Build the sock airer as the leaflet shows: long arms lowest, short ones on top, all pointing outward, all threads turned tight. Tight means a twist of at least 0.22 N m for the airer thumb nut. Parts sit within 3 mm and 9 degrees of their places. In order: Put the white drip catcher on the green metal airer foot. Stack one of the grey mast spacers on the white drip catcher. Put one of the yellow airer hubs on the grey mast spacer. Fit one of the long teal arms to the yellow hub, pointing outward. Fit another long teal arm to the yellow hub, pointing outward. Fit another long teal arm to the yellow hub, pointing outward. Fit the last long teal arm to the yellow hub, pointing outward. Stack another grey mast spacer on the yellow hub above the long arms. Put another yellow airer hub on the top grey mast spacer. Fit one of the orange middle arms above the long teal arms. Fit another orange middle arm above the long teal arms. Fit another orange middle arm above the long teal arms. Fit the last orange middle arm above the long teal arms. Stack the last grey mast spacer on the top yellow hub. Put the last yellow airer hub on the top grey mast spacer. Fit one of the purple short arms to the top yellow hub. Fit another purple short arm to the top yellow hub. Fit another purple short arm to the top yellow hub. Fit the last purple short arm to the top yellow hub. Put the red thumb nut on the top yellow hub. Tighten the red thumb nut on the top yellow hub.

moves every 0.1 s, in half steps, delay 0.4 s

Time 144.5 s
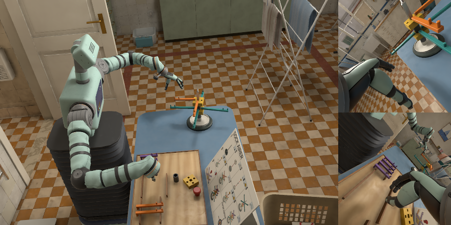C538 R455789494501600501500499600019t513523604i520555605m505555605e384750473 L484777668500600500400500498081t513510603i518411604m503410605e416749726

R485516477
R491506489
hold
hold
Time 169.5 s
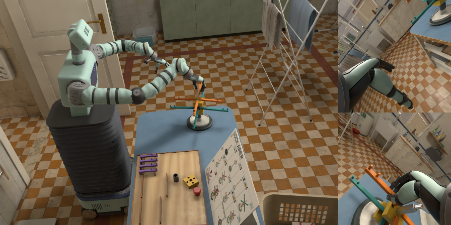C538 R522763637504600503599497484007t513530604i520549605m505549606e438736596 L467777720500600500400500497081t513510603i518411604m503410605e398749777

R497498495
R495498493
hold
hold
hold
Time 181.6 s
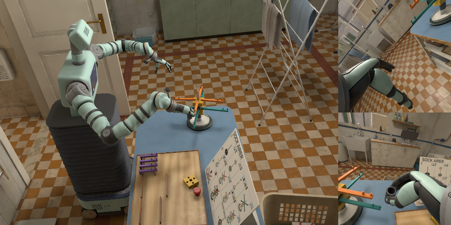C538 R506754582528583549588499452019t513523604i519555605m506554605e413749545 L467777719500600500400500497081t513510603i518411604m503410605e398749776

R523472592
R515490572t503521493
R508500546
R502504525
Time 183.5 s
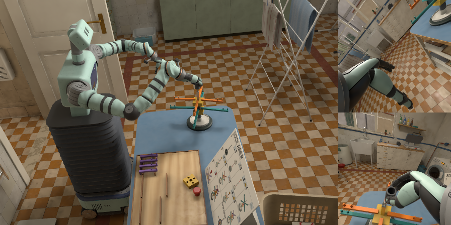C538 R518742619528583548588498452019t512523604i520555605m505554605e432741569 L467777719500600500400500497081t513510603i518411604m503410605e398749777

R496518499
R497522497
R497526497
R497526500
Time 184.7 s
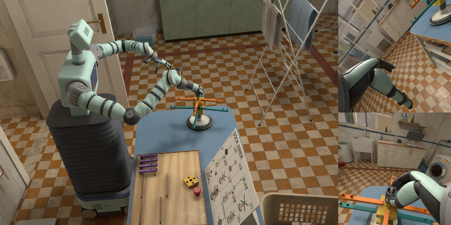C538 R518759622527583549588499452019t512523604i520555605m505554605e429751570 L467777720500600500400500497081t513510603i518411604m503410605e398749777

R497498497
Rt503520493i498489496
Rt502515495i499492497m500493497
R498496499t501505499i500497499m500498499
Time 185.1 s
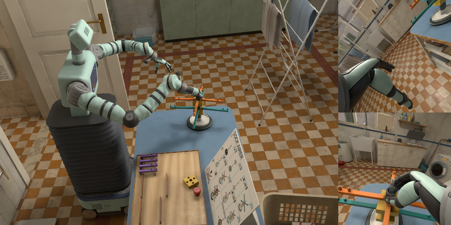C538 R518764623527583549588499452019t512523604i520555605m505554605e428753570 L467777719500600500400500497081t513510603i518411604m503410605e398749777

Rt500499500i500501500m500501500
Rt500499500m500502500
Rt500499500i500502500m500502500
Rt500498500i500502500m500502500
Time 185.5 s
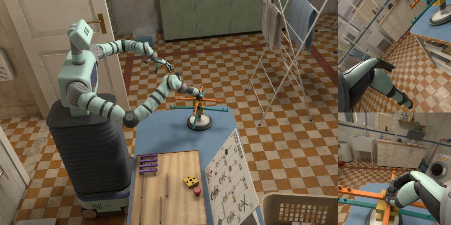C538 R518764622527583549588499452019t512523604i520555605m505554605e428753570 L467777720500600500400500497081t513510603i518411604m503410605e398749777

R497494497t500495500i500506500m500506500
R495486493t500492500i500508500m500508500
R491478489t500494500i500506500
R487470484
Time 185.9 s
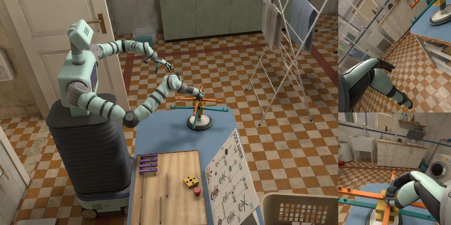C538 R518764622527583549588499452024t512521604i520557605m505557605e428753570 L467777719500600500400500497081t513510603i518411604m503410605e398749777

R485464477i500501500
R482462469500502500500t501494500i500506500m500506500
R480466455500504500500t501488500i500512500m500512500
R476480435500506500500t500485500i500515500m500515500
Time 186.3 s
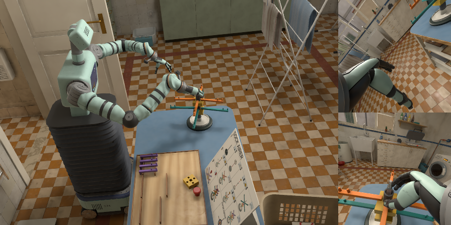C538 R517760620528583549588499452038t512514604i520564605m505564605e428752568 L467777720500600500400500497081t513510603i518411604m503410605e398749777

R471492416500508500500t500488500
R468506398500512500500
R467518384502514501500
R468530379502516501500
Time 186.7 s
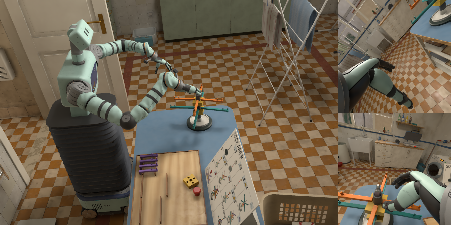C538 R513754610529583548586499449057t513505605i520575605m506575606e425750560 L467777720500600500400500497081t513510603i518411604m503410605e398749777

R469536378500518500500
R472540380499518502500
R472544383499518502500
R474548385500518500500
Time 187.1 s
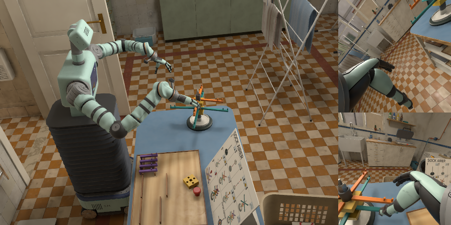C538 R507758586534582545581499441070t513498604i520580605m506580605e413752545 L467777719500600500400500497081t513510603i518411604m503410605e398749777

R474550385500518500500
R475554386500520500500
R480556387500520500500
R481558388499518502500
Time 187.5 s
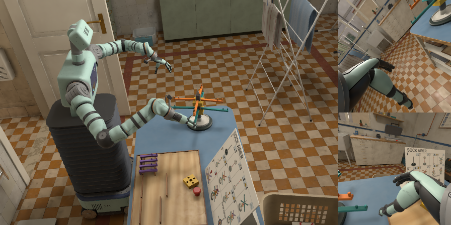C538 R501768560540582541572500431070t513498604i520580605m506580605e398754535 L467777719500600500400500497081t513510603i518411604m503410605e398749777

R480560390497518500500
R480562392498516499500
R484562398500516500500
R488554414500514500500
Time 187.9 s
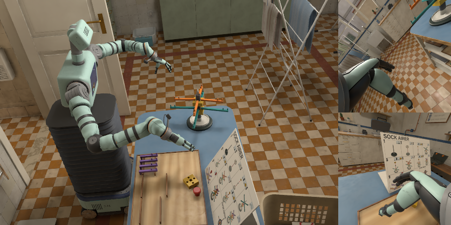C538 R497781534544583535562501421070t513498604i520580605m506580605e389756531 L467777719500600500400500497081t513510603i518411604m503410605e398749776

R491542435498510499500
R495528459
R498516477
R499506492500502500500
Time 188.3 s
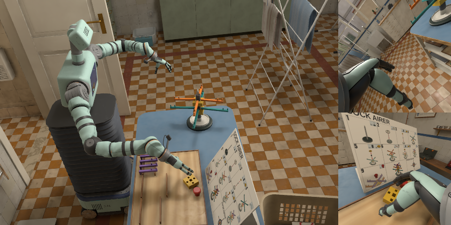C538 R494796510548582530552501415070t513498604i520580605m506580605e387759531 L467777719500600500400500497081t513510603i518411604m503410605e398749776

hold
hold
hold
hold
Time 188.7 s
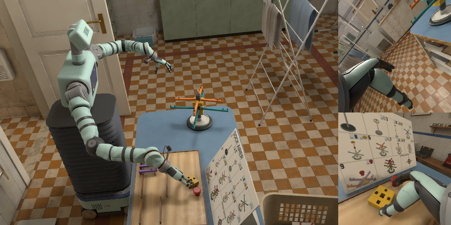C538 R494800505549582529550501414070t513498604i520580605m506580605e388760533 L467777719500600500400500497081t513510603i518411604m503410605e398749776

hold
R499494504
hold
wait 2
R506510508
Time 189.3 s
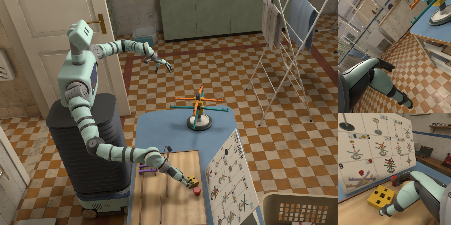C538 R494800505549582529550500414070t513498604i520580605m506580605e388760533 L467777719500600500400500497081t513510603i518411604m503410605e398749776

R515524513
R520528514
R515526513t500503500i500497500m500497500
R511518509t500509500i500491500m500492500
R505510507t500505500i500499500m500499500
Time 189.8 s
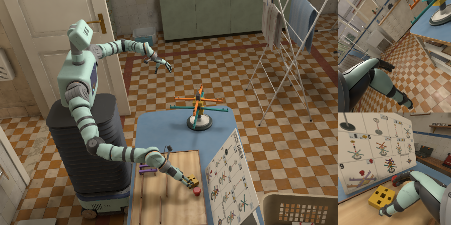C538 R496803506549582529550501414070t513498604i520580605m506580605e391762534 L467777719500600500400500497081t513510603i518411604m503410605e398749776

Rt500510501i500495501m500496500
Rt500501500i500498500m500498500
Rt500504500i500496500m500495500
Ri500502500m500495500
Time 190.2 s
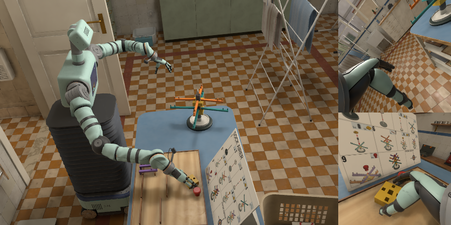C538 R499808508549582529550501414061t513502605i520575605m506576605e394764538 L467777719500600500400500497081t513510603i518411604m503410605e398749776

Rt500498500i500503500m500495500
Rt500510500i500495500m500495499
Rt501523497i499487499m500490498
Rt502535492i499482498m499486496
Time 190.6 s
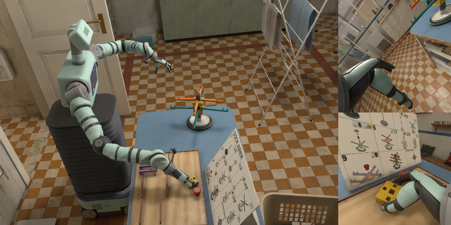C538 R499808508549582529550500414055t513506605i520574606m505573605e394764538 L467777719500600500400500497081t513510603i518411604m503410605e398749776

R499488502t502532493m499485497
R499478502t502533492i499483498m499483496
R497466500t502529493i499484498
R497462500t502525495i499486499m500486498
R496470502t501520497i499489499m500489498
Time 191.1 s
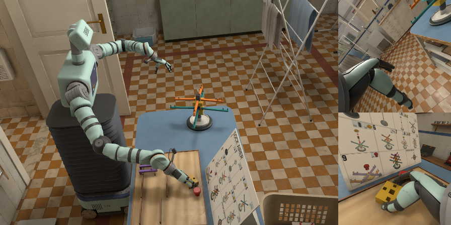C538 R499808508549582529550500414050t513509605i520572605m505572605e394764537 L467777719500600500400500497081t513510603i518411604m503410605e398749776

R497480503t501516498i499491500m500491499
R499488502t501513499i500493500m500493499
Rt501511499i500494500m500494499
hold
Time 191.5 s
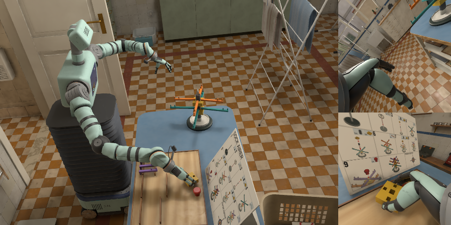C538 R499802508549583529550500414050t513508605i520571605m505571605e393762536 L467777719500600500400500497081t513510603i518411604m503410605e398749776

Rt501517498i499492499m500491498
R498492506t501525496i499488499m500487498
R502476523500496500500t502526496
R507458545500492500500i499488499
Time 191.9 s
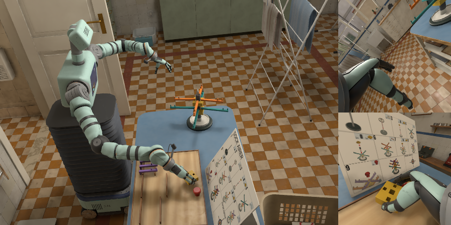C538 R499801508549582529550500414051t513507605i520572605m505571605e393761536 L467777719500600500400500497081t513510603i518411604m503410605e398749776

R515440570500486500500t502524496m500488498e504482493
R519428589500482500500t501523497
R523424597500478500500t501522497i499489499m500489498
R525424599500476500500t501521497i500490499
R526426600500474500500t501519497i500491499m500490498
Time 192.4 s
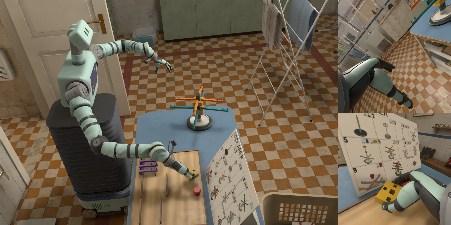C538 R501793517547582531555500417050t513508605i520571605m505571605e393759534 L467777719500600500400500497081t513510603i518411604m503410605e398749776

R528428601500474500500t501518498m500491499
R528430601500474500500t501517498i499492500
R529432602502472501500
R529432602502472501500t502518498m499491498
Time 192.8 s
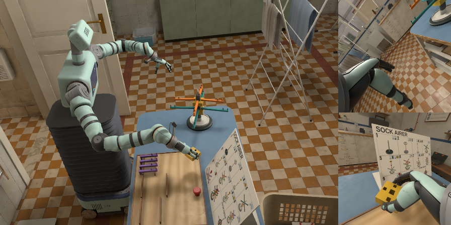C538 R506780536542583537567500425051t512508605i520571605m506571605e398755535 L467777719500600500400500497081t513510603i518411604m503410605e398749777

R531434604500472500500t502519498i499491500m499490498
R531438604501474498500t502521497i499490499
R529440605501474498500m500489498
R529444605500476500500t501523497i499489499
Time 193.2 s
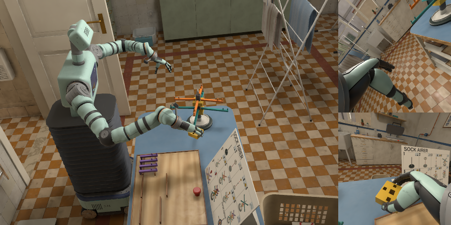C538 R512765559533583545580500440051t512508604i520571605m506571606e409751542 L467777719500600500400500497081t513510603i518411604m503410605e398749777

R528448607500476500500t501522497
R524454611501478498500t501521497i500490499
R517462611501480498500m500490498
R507476594500484500500
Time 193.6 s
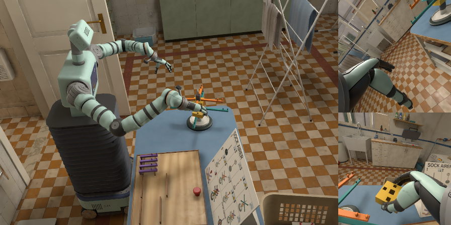C538 R519753582523583551590500457051t513508604i520571605m505571605e422745553 L467777719500600500400500497081t513510603i518411604m503410605e398749777

R497488573500490500500
R492494548501494498500t501519497i499491499
R489498525500496497500t501519498i499491500
R492500509m499491498
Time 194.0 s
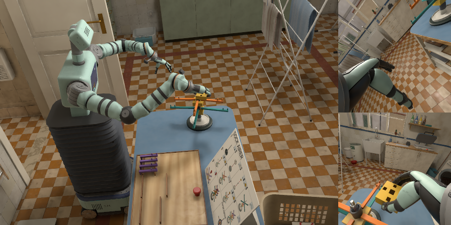C538 R524744606515583554596501473051t513508605i520571605m506571605e431739567 L467777719500600500400500497081t513510603i518411604m503410605e398749777

R496498502t501518498i499492500
Rt501517498
Rt501519498
Rt501521497i499491499m500490498
